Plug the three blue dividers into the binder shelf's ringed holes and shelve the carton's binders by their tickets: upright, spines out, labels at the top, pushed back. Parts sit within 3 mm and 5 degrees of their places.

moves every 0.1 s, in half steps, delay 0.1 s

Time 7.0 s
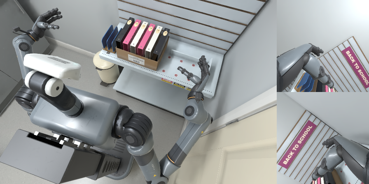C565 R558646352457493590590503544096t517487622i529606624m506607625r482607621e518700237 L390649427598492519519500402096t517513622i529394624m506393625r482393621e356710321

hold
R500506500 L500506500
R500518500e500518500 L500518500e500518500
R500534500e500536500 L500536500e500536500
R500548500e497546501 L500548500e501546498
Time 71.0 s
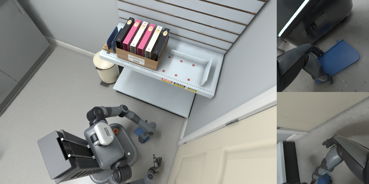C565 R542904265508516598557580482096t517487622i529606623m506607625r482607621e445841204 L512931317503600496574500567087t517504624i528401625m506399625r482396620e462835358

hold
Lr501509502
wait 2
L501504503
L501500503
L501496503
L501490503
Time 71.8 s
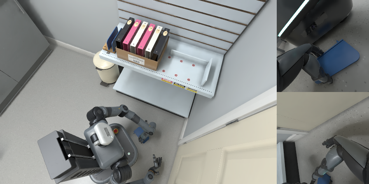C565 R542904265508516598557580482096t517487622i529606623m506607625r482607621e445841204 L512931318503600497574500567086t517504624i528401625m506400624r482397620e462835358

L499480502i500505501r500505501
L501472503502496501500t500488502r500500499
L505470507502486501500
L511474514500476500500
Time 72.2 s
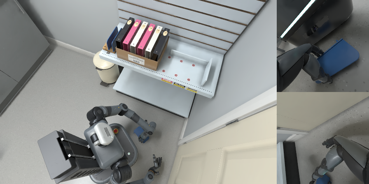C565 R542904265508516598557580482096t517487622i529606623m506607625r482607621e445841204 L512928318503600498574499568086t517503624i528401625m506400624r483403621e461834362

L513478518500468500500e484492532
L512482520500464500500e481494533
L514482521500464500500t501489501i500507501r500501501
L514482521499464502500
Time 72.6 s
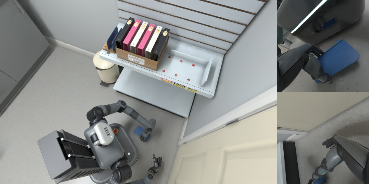C565 R542904265508516598557580482096t517487622i529606623m506607625r482607621e445841204 L514923322504600499557498582086t517502624i528401625m506399624r483402620e457833369

L514482521500462500500
L514484521500462500500
L514482521500464500500
L513482522500464500500
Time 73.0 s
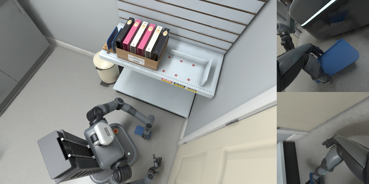C565 R542904265508516598557580482096t517487622i529606623m506607625r482607621e445841204 L517919326504600500532499595086t517503624i528401625m506400624r483402621e452833375

L513482522500464500500
L514482521500464500500
L514484521500464500500
L514484521500462500500
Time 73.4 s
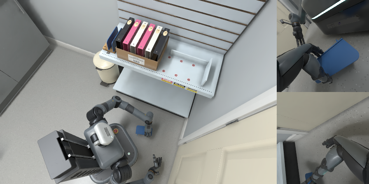C565 R542904265508516598557580482096t517487622i529606623m506607625r482607621e445841204 L520915331504600501505499600086t517503624i528401625m506400624r483402621e446833379

L514482521500462500500
L512482521500464500500t502489502m500504501r499500500
L512482521500464500500e476494517
L513482522500464500500
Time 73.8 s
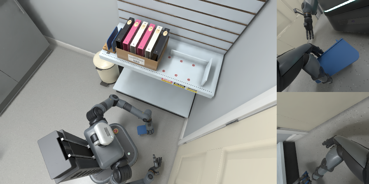C565 R542904265508516598557580482096t517487622i529606623m506607625r482607621e445841204 L523911335503600502478499597086t517503624i528401625m506400624r483402621e440833382

L512482521500464500500
L512482521500464500500t501490501i500506502m500503500r500502500
L510484521501462498500
L509484522499462497500
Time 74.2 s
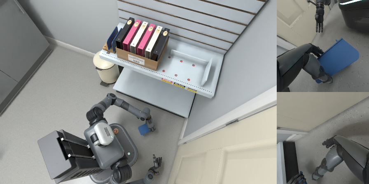C565 R542904265508516598557580482096t517487622i529606623m506607625r482607621e445841204 L526907340502600503452499588086t518503624i528401625m506400625r483402621e435832385

L508482524498464499500
L506482523500464500500
L504484522501464498500
L504484522501464498500
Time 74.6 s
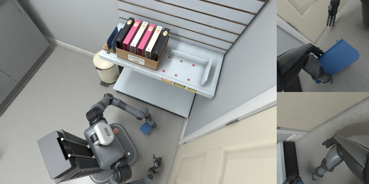C565 R542904265508516598557580482096t517487622i529606623m506607625r482607621e445841204 L528904345503600503430500571086t518503624i528401626m506400625r483403621e428834385

L504482522501464498500
L504482524501462498500t499489501i500507501
L504482524501462498500
L501484525501464498500
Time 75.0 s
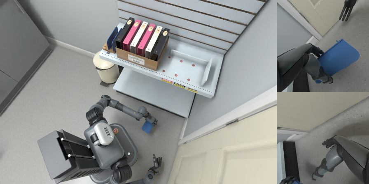C565 R542904265508516598557580482096t517487622i529606623m506607625r482607621e445841204 L529900350503600504413501549086t518503624i528401626m506400625r483403621e422837382

L502484523499464497500
L502484523499464497500
L501484525502464496500
L501482525502464496500
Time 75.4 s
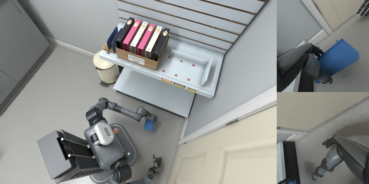C565 R542904265508516598557580482096t517487622i529606623m506607625r482607621e445841204 L529896355504600505403503523086t517503624i528401625m506400625r483403621e417842377

L502482523501464498500
L503484521501464498500t502489501
L502484523501464498500
L502484523501464498500
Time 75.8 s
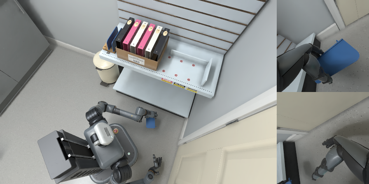C565 R542904265508516598557580482096t517487622i529606623m506607625r482607621e445841204 L530892361504600506400505496086t517503624i528401625m506400625r483403621e414846371

L502482523501462498500
L503484526501462498500
L504484527501464498500
L504486529501464498500
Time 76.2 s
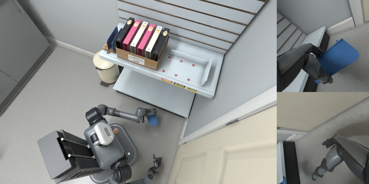C565 R542904265508516598557580482096t517487622i529606623m506607625r482607621e445841204 L530889366504600508405506468086t518503624i528401625m506400625r483403621e415850364

L506488532501464498500
L509492536501464498500
L514494543503464499500
L516500548502464501500t500490501
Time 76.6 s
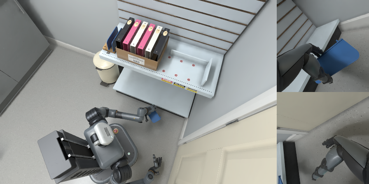C565 R542904265508516598557580482096t517487622i529606623m506607625r482607621e445841204 L531886373504600509418508444086t518503624i528401625m506400625r483403621e419852359

L520502553500464500500e543496499
L521506556500464500500
L523506561502462501500
L521508560502462501500
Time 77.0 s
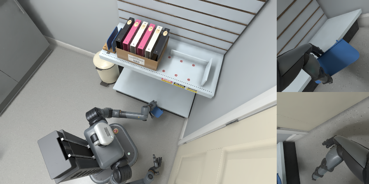C565 R542904265508516598557580482096t517487622i529606623m506607625r482607621e445841204 L535887384501600509436508424086t517503624i528401625m506400625r483403621e429851358

L521506556501466498500t500491502i500505501m500502500
L519506552501470498500i500505501e544480515
L515504541500476500500i500505501e536478522
L508502529502484501500t501489501i500506501m500503500e523484521
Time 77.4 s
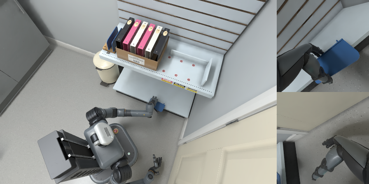C565 R542904265508517598557580482096t517487622i529606623m506607625r482607621e445841204 L540889396499600509458508410086t517503624i528401625m506400625r483403621e440848359

Le509492509
L501498503
L500500500500500500500
hold
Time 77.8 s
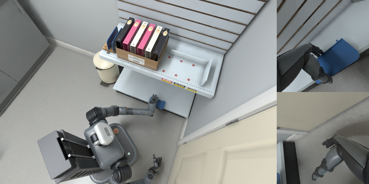C565 R542904265508517598557580482096t517487622i529606623m506607625r482607621e445841204 L541889400498599510464508407086t517503624i528401625m506400625r483403621e443845361

L500502500
L503510499498500504500
L504520497497500505500
L506520496499500506500
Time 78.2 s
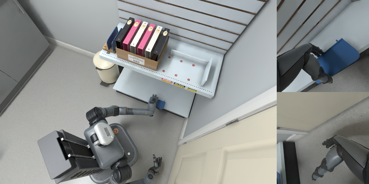C565 R542904265508516598557580482096t517487622i529606623m506607625r482607621e445841204 L541890400496600509464507407086t517503624i528401625m506400625r483403621e443845361

L504518497499500506500e512492508
L503514499
L499512502
hold
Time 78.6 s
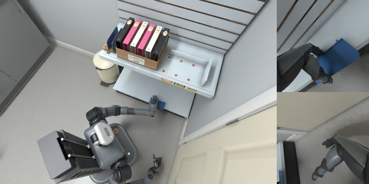C565 R542904265508516598557580482096t517487622i529606623m506607625r482607621e445841204 L542893400492599509464506407086t517503624i528401625m506400625r483403620e446844362

hold
L497510501
hold
L498510499
Lt501490501i500505501m500502500
Lt501493501i500504501
L497506501t500498500i500501500m500501500
L497504501t500501500i500499500m500499500r500499500
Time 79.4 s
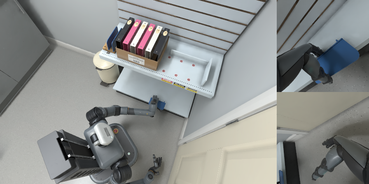C565 R542904265508516598557580482096t517487622i529606623m506607625r482607621e445841204 L542894400493599510464507407087t517503624i528401625m506400624r483403620e446844362

Lt500501500i500499500
L498504499t500502500i500498500m500498500r500497500
L497504501t500502500i500498500m500497500r500497500
L497502501t500506499i500495499m500494500r499492500
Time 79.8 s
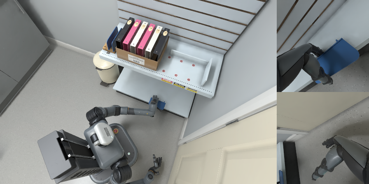C565 R542904265508516598557580482096t517487622i529606623m506607625r482607621e445841204 L542894400493599509464506407091t517506623i529399625m506398624r483402620e446844362

L497498501t500507498i500495498r499490500
L500494500t500505499i500496498
L500486500i500498499
L500478500r500500501
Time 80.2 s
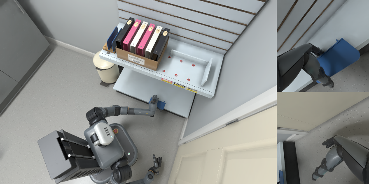C565 R542904265508516598557580482096t517487622i529606623m506607625r482607621e445841204 L542893400492599509464505407096t517513622i529397624m506393624r482391620e446844362

L500472500r500502501
L502470501
L502474501
L500484500
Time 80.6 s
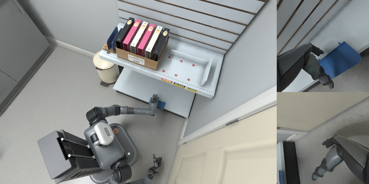C565 R542904265508516598557580482096t517487622i529606623m506607625r482607621e445841204 L542887400493599508464505407096t517513622i529398625m506393624r482393621e446844363

L500492500
hold
L501500498
hold
hold
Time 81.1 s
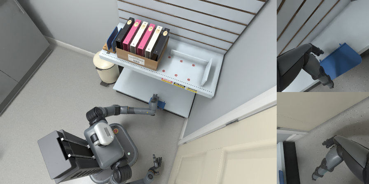C565 R542904265508516598557580482096t517487622i529606623m506607625r482607621e445841204 L542885400493599508464505407096t517513622i529398625m506393624r482393621e446844363

hold
L500500496504506502500t500495501i500504500m500506500r501506500
L498498490507512504500t500490502i499509500m500512500r501511500
L496498485513520506500t500489501i499510499m500512500r501511500
L496498482516528508500t500487500m500512500r501511500
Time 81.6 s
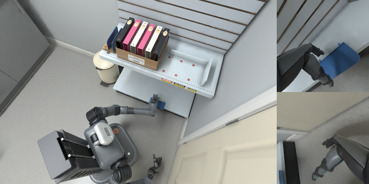C565 R542904265508516598557580482096t517487622i529606623m506607625r482607621e445841204 L542885399492599511460507409091t517508623i528403626m506399624r483399621e445844363

L496498480518532509500t500489500i499506499m500512500r501511500
L496498478518532509500t500488500i499510500m500512500r501511500
L496496478518532509500t500486500i499513500m500512500r501511500e475500519
L496496478518532509500t500487500i499512500m500512500r501512500e476498521
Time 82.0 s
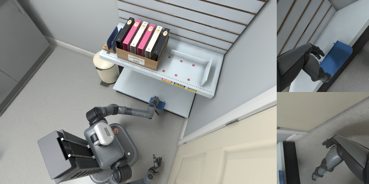C565 R542904265508516598557580482096t517487622i529606623m506607625r482607621e445841204 L541885395489596526441515421063t517494624i527414625m506414624r484413621e440845365

L495498479518532509500t500490500i499512500m500512500r501512500
L496498478518532509500t500491500i499511500m500512500r501512500
L496498478518532509500t500492500i500505500m500505500r500505500
L496498478518532509500t500498500i500504500m500504500r500505500
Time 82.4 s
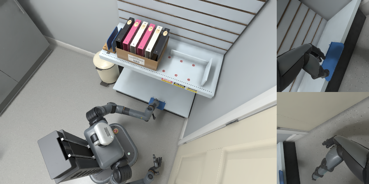C565 R542904265508516598557580482096t517487622i529606623m506607625r482607621e445841204 L540884391491590542423520440035t517480624i526429625m506429625r485427621e435845369

L495498479518532509500t500497500
L495498479518532509500i500503500
L495498479518532509500t501488497i499507498m500504499
L495498479518532509500t500497500i500501500m500501500
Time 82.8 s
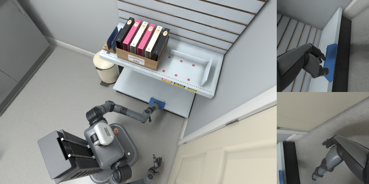C565 R542904265508516598557580482096t517487622i529606623m506607625r482607621e445841204 L539883386497583555410521463026t517475624i525433625m506432625r486432621e431844372

L495498479518532509500t500501500i500498500
L495498479518532509500e482482527
L495498479518532509500m500499500
L494498481517532511500
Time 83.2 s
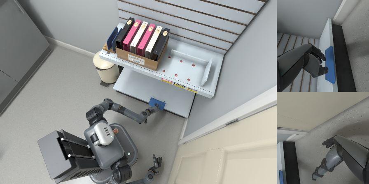C565 R542904265508516598557580482096t517487622i529606623m506607625r482607621e445841204 L538882382506575566402518489023t517473623i525434624m506434624r486432621e427841377

L492498480517532511500
L494498481517532511500
L496500482519530512500
L496502487521530513500
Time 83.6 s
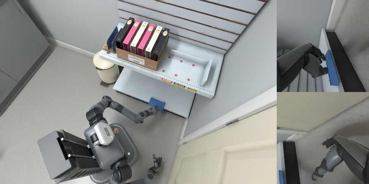C565 R542904265508516598557580482096t517487622i529606623m506607625r482607621e445841204 L537882378517566573401510514024t517474623i525433624m506433624r486432621e424838382

L496502489521528515500
L497506492521526517500
L499506493521524520500
L500508496523522521500
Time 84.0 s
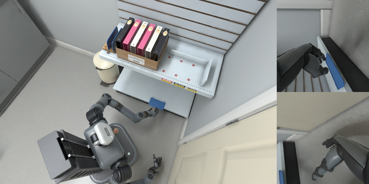C565 R542904265508516598557580482096t517487622i529606623m506607625r482607621e445841204 L537882376526556578406495535024t517474623i525433624m506433624r486432621e424834386

L501510498522518522500
L500512500524516523500e528482512
L502512501526516524500
L502514505526514524500
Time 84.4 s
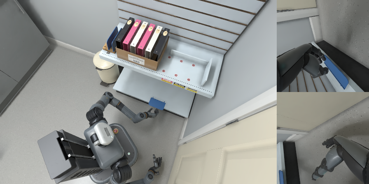C565 R542904265508516598557580482096t517487622i529606623m506607625r482607621e445841204 L537884375530546583415473545024t517474623i525433624m506433624r486432621e428830388

L501514507523514525500
L501512507525512526500
L502514505526512524500
L502514505526514524500
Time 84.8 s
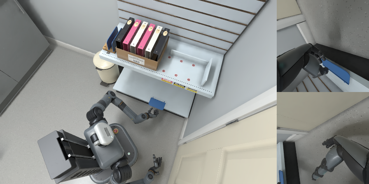C565 R542904265508516598557580482096t517487622i529606623m506607625r482607621e445841204 L537887377531535588427449546024t517474623i525433624m506433624r486432621e434828389

L502514505526514524500
L504514506526512524500
L501514507525512526500
L501514507523512525500
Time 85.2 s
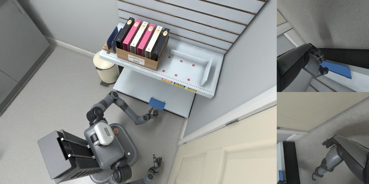C565 R542904265508517598557580482096t517487622i529606623m506607625r482607621e445841204 L538889378534523591442429540025t517474623i525433624m506433624r486432621e440827387

L501514507526512524500
L502516505526514524500
L501514507526514524500e529492492
L501514507525512526500
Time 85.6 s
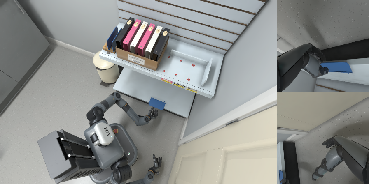C565 R542904265508517598557580482096t517487622i529606623m506607625r482607621e445841204 L538892379540512591460413529025t517474623i525433624m506433624r486432621e446826385

L501512507525512526500
L501514507524514523500
L501514507524514523500
L501514507524512523500
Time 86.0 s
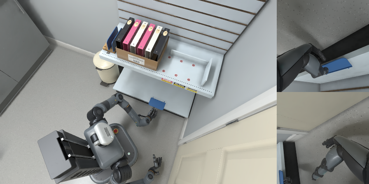C565 R542904265508516598557580482096t517487622i529606623m506607625r482607621e445841204 L538895381547503588479403514025t517474623i525433624m506433624r486432621e451825383

L501510507521510520500
L500508504516508517500
L499506502510506512500
L500504500506502505500
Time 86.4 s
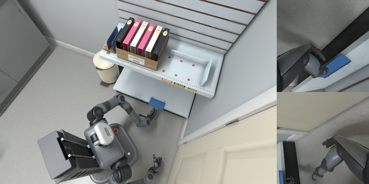C565 R542904265508517598557580482096t517487622i529606623m506607625r482607621e445841204 L539897382554497584495400499025t517474623i525433624m506433624r486432621e454826380

hold
L500500500500500500500
hold
hold
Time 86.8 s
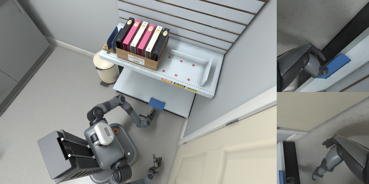C565 R542904265508516598557580482096t517487622i529606623m506607625r482607621e445841204 L539898382555496584497400496025t517474623i525433624m506433624r486432621e455826379

L505500512502502501500
L512500524503502499500
L515500528
L516498526501500498500
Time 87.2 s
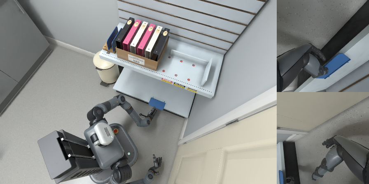C565 R542904265508516598557580482096t517487622i529606623m506607625r482607621e445841204 L540898385556495583497400495025t517474623i525433624m506433624r486432621e455826380

L513498522
L512498517
L506498510
hold
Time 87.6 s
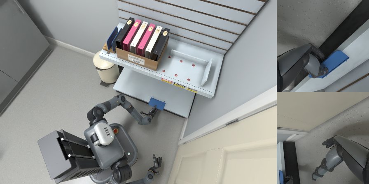C565 R542904265508516598557580482096t517487622i529606623m506607625r482607621e445841204 L543897389555494583497400495025t517474623i525433624m506433624r486432621e456825380

hold
Lt500496500i500503500m500505500r501506500
hold
Lt500496500i500504500m500505500r501506500
Lt500496500i500504500m500505500r501506500
